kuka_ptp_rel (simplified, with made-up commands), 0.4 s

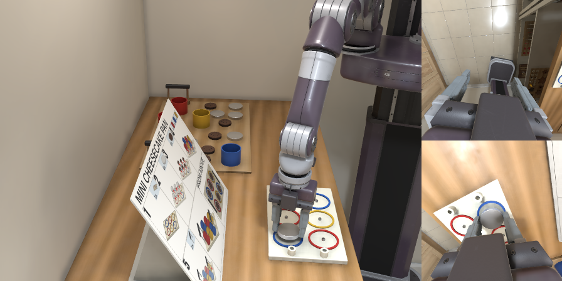R joints 8 70 13 63 0 34 -6, 547 -259 901, 0 0 -100, -3 -100 0, 50. L joints 4 25 18 103 0 33 -4, 442 212 1093, 0 0 -100, 0 -100 0, 94. Torso joints 867. Base. Camera 1437 -150 1594, -84 -28 -47, -32 95 0

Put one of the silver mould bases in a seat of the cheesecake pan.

R: PTP_REL {A1 -0.03, A2 2.35, A3 -0.54, A4 -2.15, A5 0.00, A6 0.33, A7 0.04}
R: GRIP(43.8)
